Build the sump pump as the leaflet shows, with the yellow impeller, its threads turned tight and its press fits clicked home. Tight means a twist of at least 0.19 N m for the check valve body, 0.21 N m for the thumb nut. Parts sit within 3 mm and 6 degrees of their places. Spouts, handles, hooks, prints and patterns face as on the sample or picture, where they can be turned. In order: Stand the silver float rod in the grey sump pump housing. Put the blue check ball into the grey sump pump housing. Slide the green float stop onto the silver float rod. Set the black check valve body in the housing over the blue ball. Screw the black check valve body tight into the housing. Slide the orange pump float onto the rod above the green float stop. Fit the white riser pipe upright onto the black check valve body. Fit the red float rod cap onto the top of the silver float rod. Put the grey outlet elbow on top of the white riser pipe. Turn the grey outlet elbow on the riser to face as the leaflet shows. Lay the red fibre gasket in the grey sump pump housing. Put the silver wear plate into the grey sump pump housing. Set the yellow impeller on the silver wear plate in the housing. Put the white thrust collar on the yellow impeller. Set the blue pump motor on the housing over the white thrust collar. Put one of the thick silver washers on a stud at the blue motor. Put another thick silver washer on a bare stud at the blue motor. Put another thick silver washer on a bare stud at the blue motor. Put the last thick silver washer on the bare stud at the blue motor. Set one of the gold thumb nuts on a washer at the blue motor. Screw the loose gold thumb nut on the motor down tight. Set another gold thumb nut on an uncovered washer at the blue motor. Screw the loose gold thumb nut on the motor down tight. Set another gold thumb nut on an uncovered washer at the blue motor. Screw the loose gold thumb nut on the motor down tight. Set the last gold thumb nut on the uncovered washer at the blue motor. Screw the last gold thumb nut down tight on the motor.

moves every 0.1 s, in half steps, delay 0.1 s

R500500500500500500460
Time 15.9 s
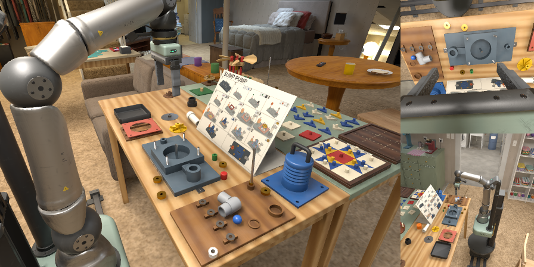C528 R473556433500600500451500587110e418532370

R507490497500500500460
R516474494500498500460
R542482487500496500460
R572510478500494500460
R588534471500492500488
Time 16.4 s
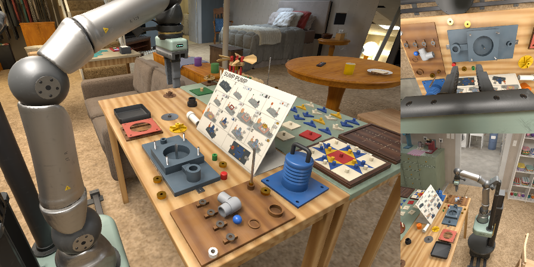C528 R480553431500600500449500586022e421532372

R589544470500490500500
R589548470500490500500
R588552471500488500500
R585552472500488500500
R585554472499488497500
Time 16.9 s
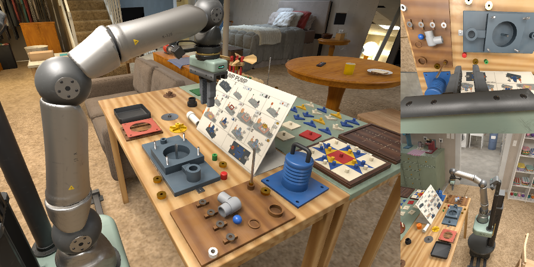C528 R504566423499600500440499580020e430533376

R583556471499488497500
R582558470500490500500
R582560473500490500500
R581560474501490498500
R567556477501492498500
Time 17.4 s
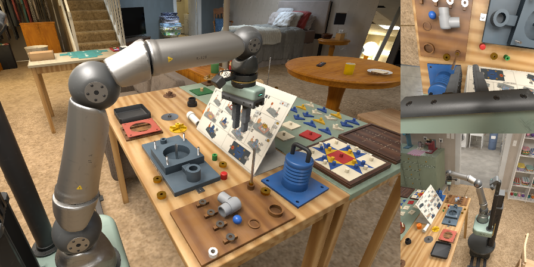C528 R528582415500600500432500573020e444536380

R547548483
R527532491498498499500
hold
hold
hold
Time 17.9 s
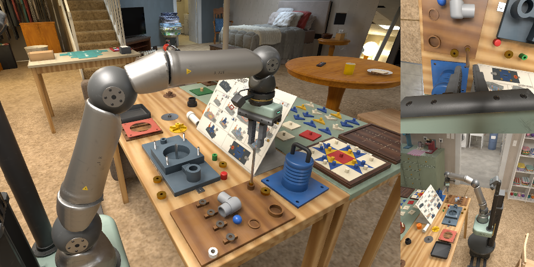C528 R537590412500600500430500571020e452539382

hold
R500516500
R499530502
R499534502
R500532500
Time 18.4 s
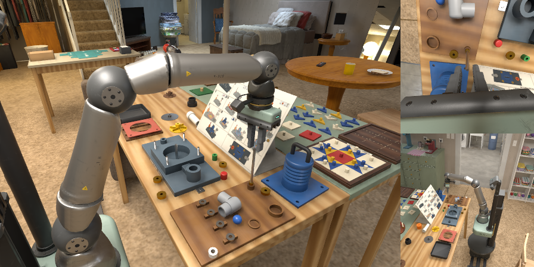C528 R537595412500600500430500571020e451539382

R500532500
R500532500
R500530500
R500528500
R500516500
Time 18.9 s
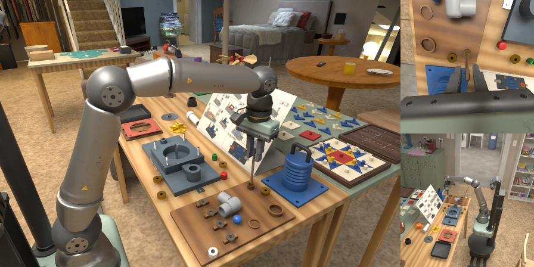C528 R537603412500600500430500571020e451539382

hold
hold
R500500500500500500480
hold
hold
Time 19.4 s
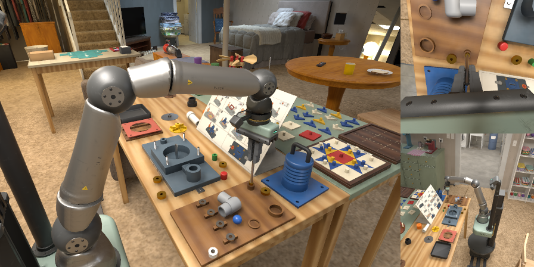C528 R537605412500600500430500571007e452539382

hold
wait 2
R500480500
R500458500
R498450499
R500456500
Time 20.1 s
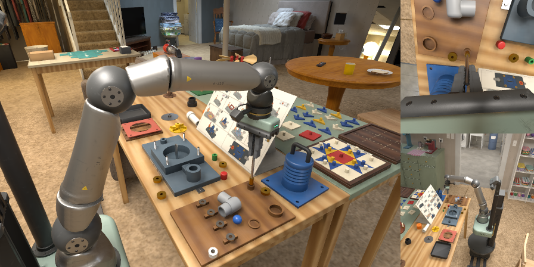C528 R536599412500600500430500571007e451539382

R500472500
hold
hold
hold
B500503500
B500513500
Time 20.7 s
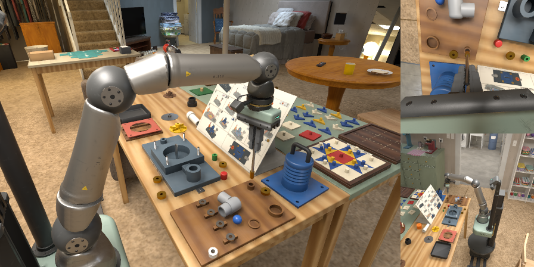C528 R536594412500600500430500571007e451539382

B500527500
B500541500
B500551499
B500557499
B500559500
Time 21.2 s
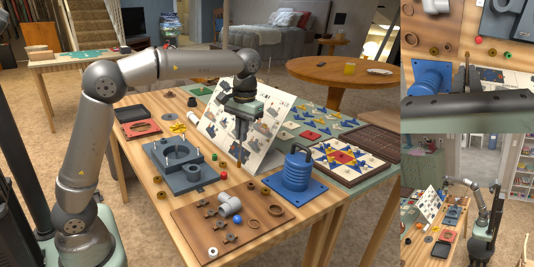C528 R527594429500600500430500571007e443539396

B500558500
B500553500
B500546499
B500534499
B500521500
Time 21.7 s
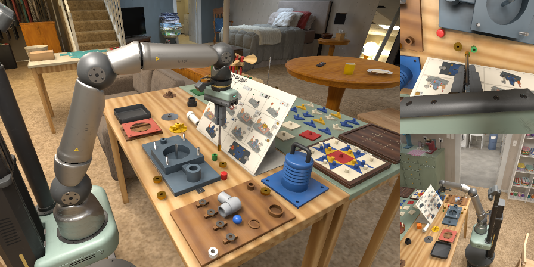C528 R513594453500600500430500571007e428539423

hold
hold
hold
hold
hold
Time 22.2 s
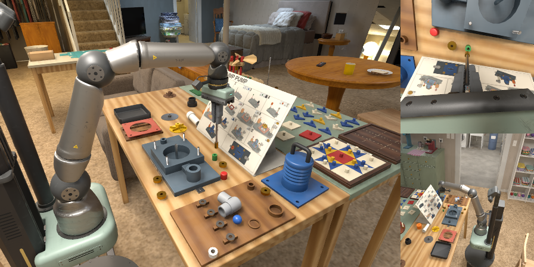C528 R511594457500600500430500571007e426539427

hold
E490500
E464502
E432503
E406504
E399504
E413504
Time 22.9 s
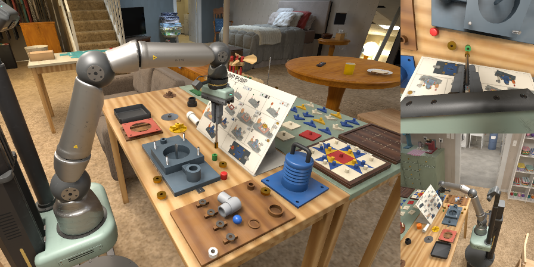C528 R511594457500600500430500571007e426539427

E444503
hold
hold
hold
hold
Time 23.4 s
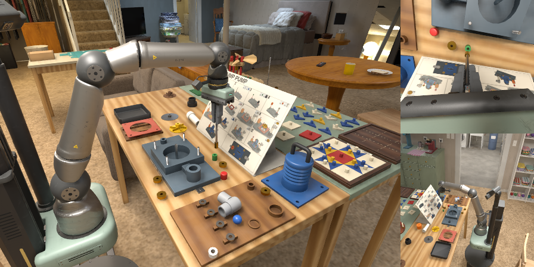C528 R511594457500600500430500571007e426539427

hold
hold
R491498526
R480498553
R462496571
R446494574
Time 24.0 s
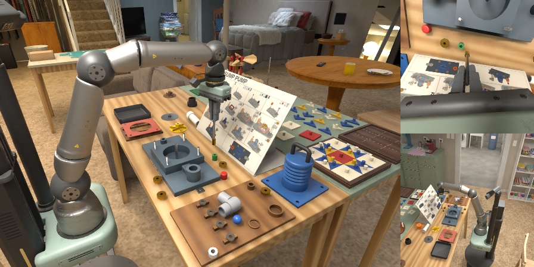C528 R508594465500600500430500572007e425539429

R430492572
R422494564
R412494551
R407494539
R403494527
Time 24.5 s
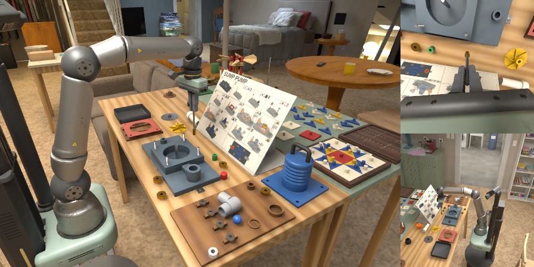C528 R487592482500600500430500571007e415536429

R404498515
R402502501
R406506487
R431512482
R459516481
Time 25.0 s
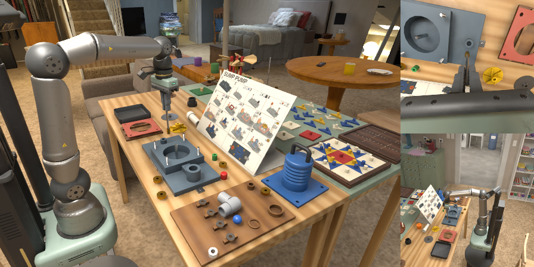C528 R461593483501600500430500571007e398532420

R480512487
hold
hold
hold
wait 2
R502508500
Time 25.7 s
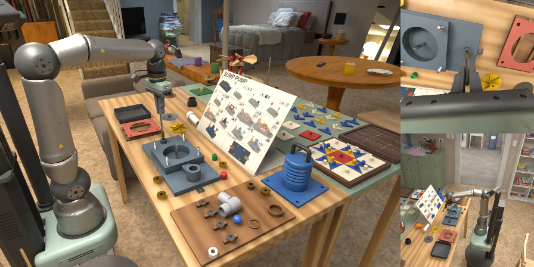C528 R457595481500600500430500571007e394532416

R502516498
R500518498
R500516500
R500510500
R500504500
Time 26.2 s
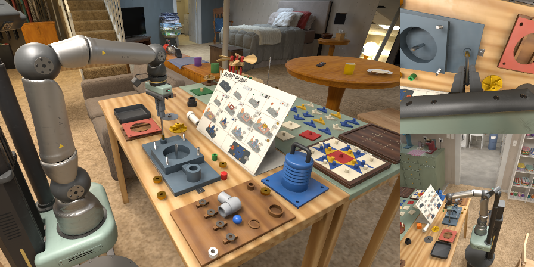C528 R457599481500600500430500571007e394532417

hold
hold
R500510500
R500522500
R500524500
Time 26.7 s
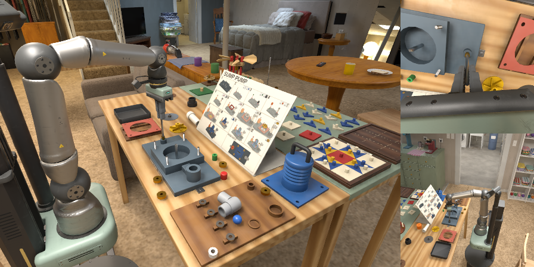C528 R457601481500600500430500571007e394532417

R500518500
R500524500
R500530500
R500532500
hold
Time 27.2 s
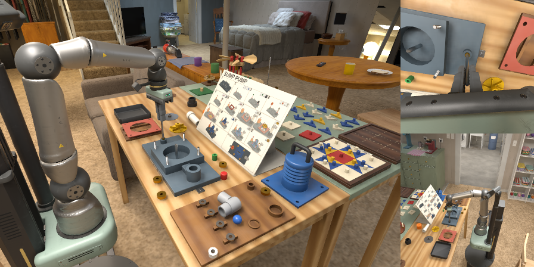C528 R457602481501600500430500571008e394532417

hold
hold
R500512500
R500498500
R500496498
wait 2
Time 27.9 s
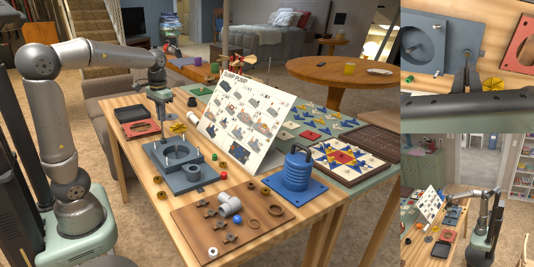C528 R457603481501600501430500571007e394532417

R500496500498500502510
hold
hold
hold
hold
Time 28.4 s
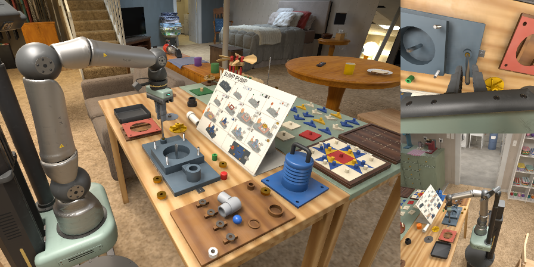C528 R457602481500600500430500571017e394532417

hold
R500474500500500500520
R500446498
R504422492500502500500
R513418480500506500500
R531448451500514500500
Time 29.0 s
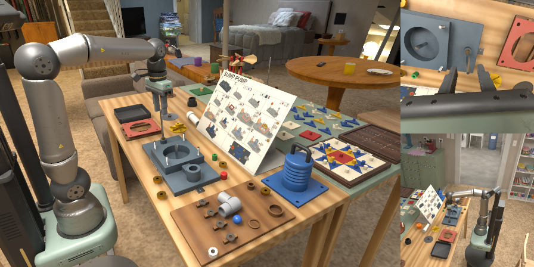C528 R458591480500600500430500572037e394532416

R548486421500520500500
R555510410500524500500
R555518410500528500500
R557522410500532500500
R557524410500532500500
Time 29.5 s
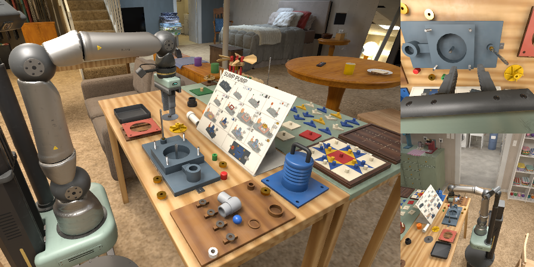C528 R470587460500600500446500584037e392532414

R555526412498534500500
R555528412498536500500
R555528412500536500500
R555528412500536498500
R555530412498536498500
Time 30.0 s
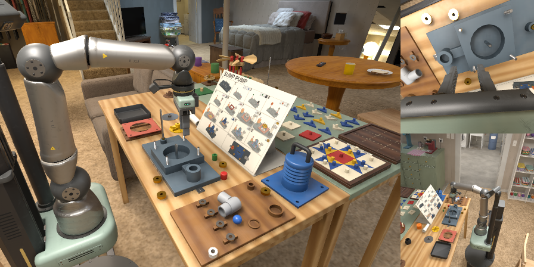C528 R485594435499600500476499597037e398532414

R555532414498536500500
R555532414500538500500
R553532412500536500500
R553534412500534500500
R555536416498534498500
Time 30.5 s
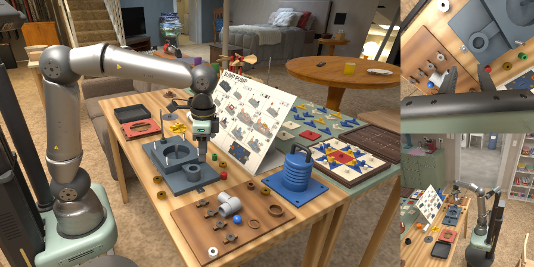C528 R500602411499600500511500599037e411534416

R553536416498534498500
R553538416500530500500
R553540414500528500500
R550542419500524498500
R540540435500520498500
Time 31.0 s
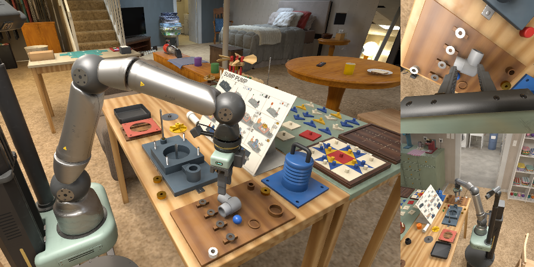C528 R515613387499600500541500591037e430540414

R529536453498514500500
R517520474
R504506492500502498500
hold
R500500500500500500500
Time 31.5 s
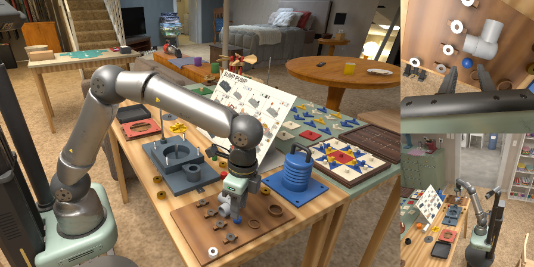C528 R522620376500600500551500586037e440545411

hold
R500502502
R500516502
R500532502
R500536500
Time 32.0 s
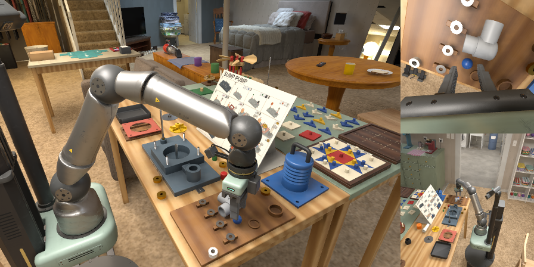C528 R522622377500600500551500586037e440545412

R500532500
R500520500
hold
hold
hold
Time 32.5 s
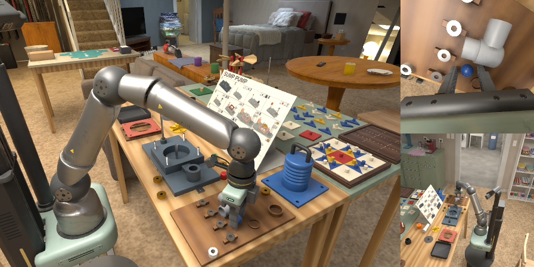C528 R522628377500600500551500586037e442546412

R500500500500500500463
hold
hold
hold
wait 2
R498478502500498500500
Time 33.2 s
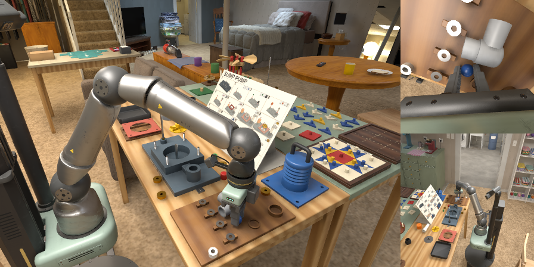C528 R522628377500600500551500586023e442546412

R494454508500494500500
R481442529500488500500
R466440551500482500500
R454448565500476500500
R450462573500474500500
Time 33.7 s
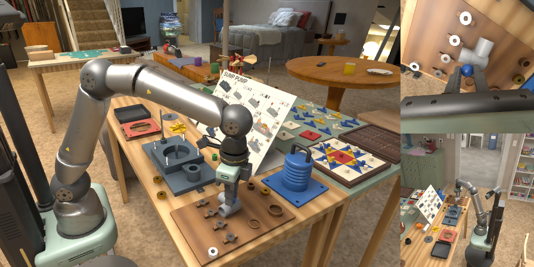C528 R516615385501600500541500591023e434541413

R448474578500472502500
R446480580500472502500
R446488580500474500500
R444492580500474500500
R446498580500476502500
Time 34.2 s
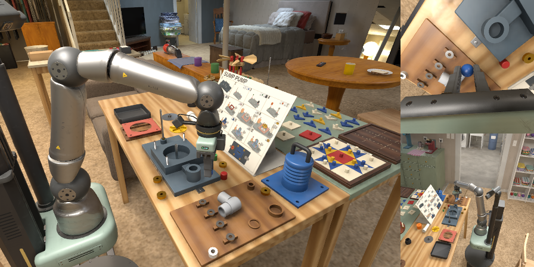C528 R501609406501600500516500599023e414535416

R448506576502478502500
R460514557502484500500
R477518535500492500500
R489514518
hold
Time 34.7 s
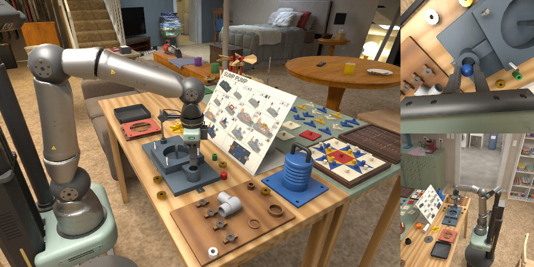C528 R491612422500600499501501600023e403533415

hold
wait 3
R502500498
hold
hold
hold
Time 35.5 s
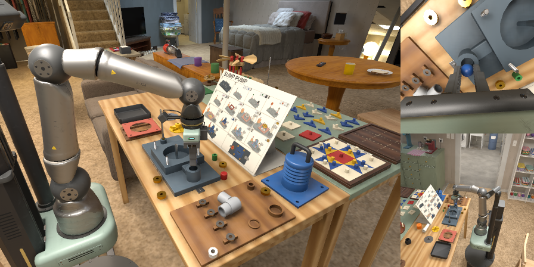C528 R491612422500600500501500600023e403533415

R498512500
R498522502
R498526502
R500524500
R500516500
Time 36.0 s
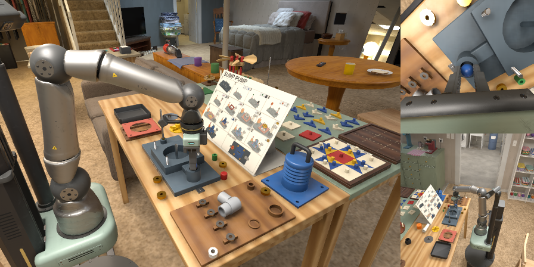C528 R490617422500600500501500600023e404533415

hold
hold
R500500500500500500512
hold
hold
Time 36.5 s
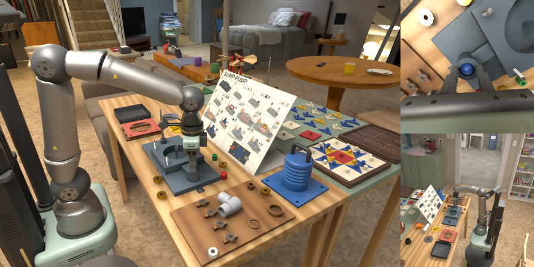C528 R491618422500600500501500600035e404533415

hold
hold
hold
hold
R502482504500500502497
R508462512500500504500
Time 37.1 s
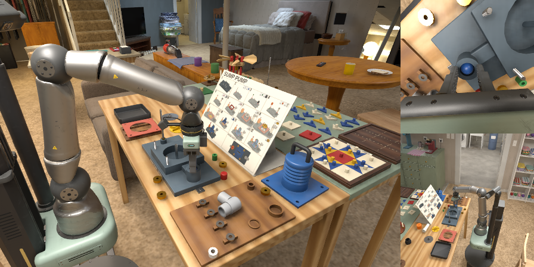C528 R491618422500600500501500600035e404533415

R523462539500498512500
R538472563499498520500
R548486577501500526500
R546496579501500528500
R546508579501500530500
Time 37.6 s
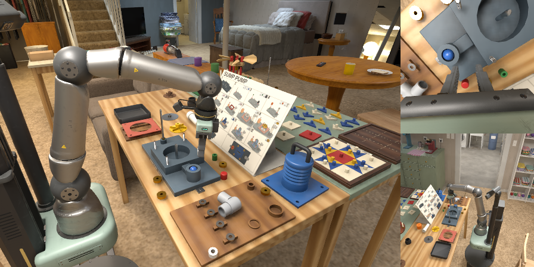C528 R498610434486599500501500600032e418536422

R544518577501500530500
R542534571501500528500
R534546561501500524500
R523550541501500518500
R509544520500500510500
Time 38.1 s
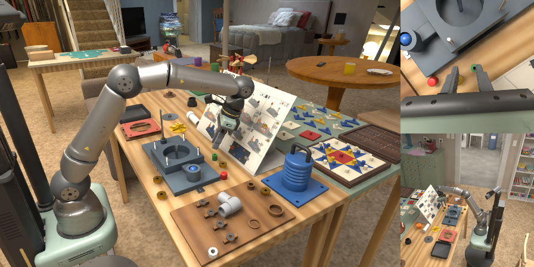C528 R509617454460592500500500600032e445551434

R504524506500500504500
R500508502
hold
hold
R498516500
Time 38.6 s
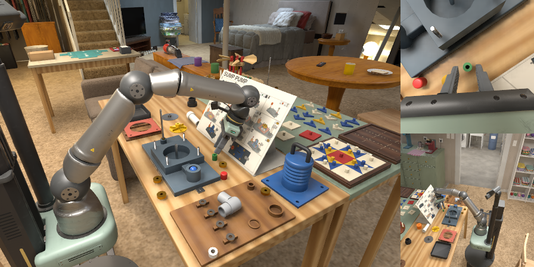C528 R511623457456590500500500600032e450555436

R494532500
R494536500
R494532500
R496520500
hold
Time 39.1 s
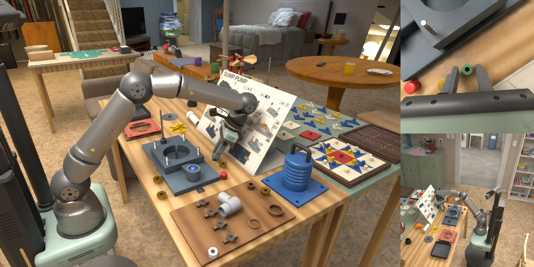C528 R509630457456590500500500600032e450555436

hold
R500500498500500500469
hold
hold
hold
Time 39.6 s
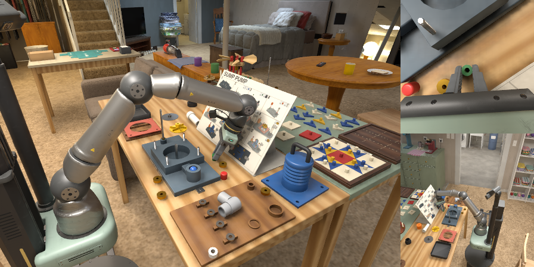C528 R509631456456590500500500600019e450555436

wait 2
R498476502
R492450506500498500500
R476432511500494500500
R457422519500492500500
R443422526500492500500
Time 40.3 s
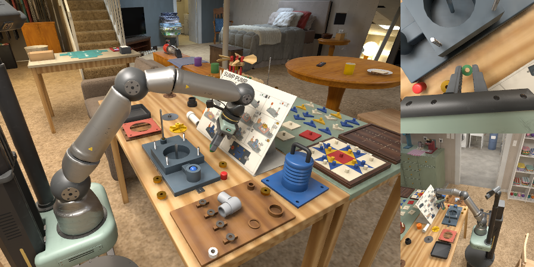C528 R506619458456590499497500600019e446552435

R435428530500490500500
R431434532500488500500
R427438532500488500500
R427442534500488502500
R423444536500488502500
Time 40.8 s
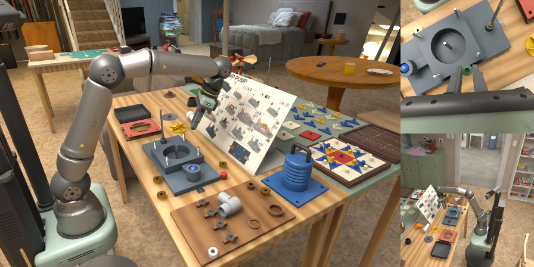C528 R487600467457590495487500599019e431543434

R423448536500488502500
R421450536500490502500
R419454538500492502500
R421462536500492500500
R437480530500494500500
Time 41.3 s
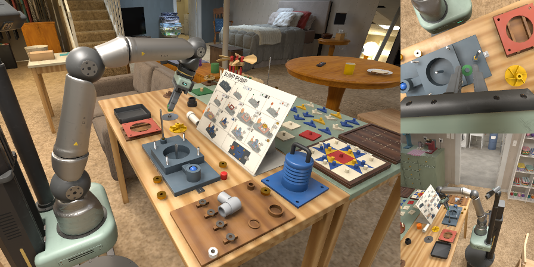C528 R465586477457590490477500597019e417537431

R459496521500496502500
R480502511
hold
hold
hold
R500510498
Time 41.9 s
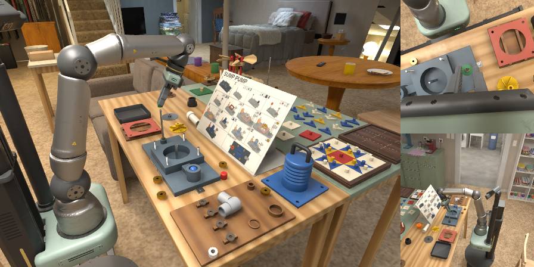C528 R457585481457590489475500597019e412536430

R500522498
R500530500
R500538500
R500554500
R500570500
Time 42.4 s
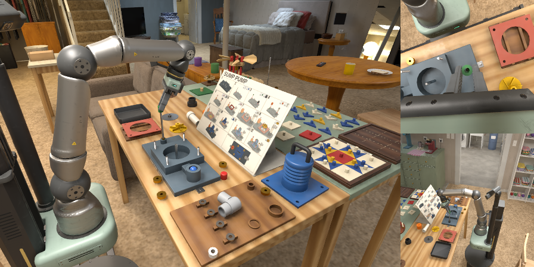C528 R457592480457590489475500597019e412535430

R500578500
R500578500
R500572500
R500564500
R502548500
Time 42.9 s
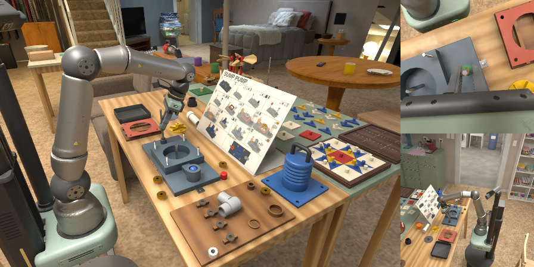C528 R457612480457589489475500597019e414536432

R500530500
R500514500
hold
hold
R500500500500500498511
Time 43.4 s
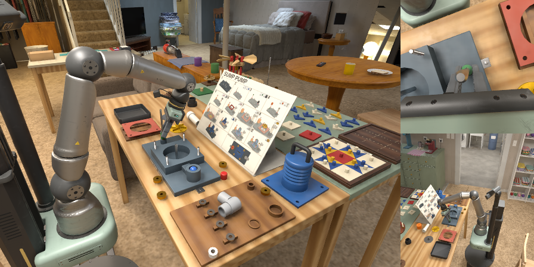C528 R457619480457590489475500597019e416537433

hold
hold
hold
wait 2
R502474502504498500540
R508444506508494500500
